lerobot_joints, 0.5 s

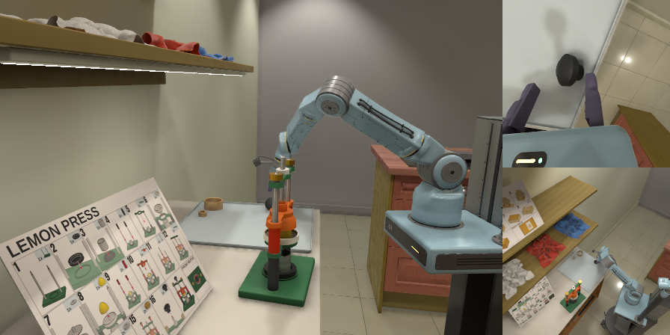R joints -1 54 -52 102 65 55 52, 563 -290 82, 33 -5 -94, 32 -93 16, 66. Torso joints 597. Base. Camera 733 1178 495, -6 -97 -22, -100 6 1
{"j1.pos": -0.7, "j2.pos": 54.5, "j3.pos": -51.8, "j4.pos": 102.3, "j5.pos": 64.8, "j6.pos": 55.1, "j7.pos": 52.4, "grip.pos": 92, "t1.pos": 596.6, "forward.pos": 0.0, "left.pos": 0.0, "turn_left.pos": 0.0}

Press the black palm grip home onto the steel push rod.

{"j1.pos": -4.7, "j2.pos": 58.5, "j3.pos": -53.9, "j4.pos": 92.1, "j5.pos": 39.2, "j6.pos": 58.8, "j7.pos": 45.0, "grip.pos": 92, "t1.pos": 596.0, "forward.pos": 0.0, "left.pos": 0.0, "turn_left.pos": 0.0}
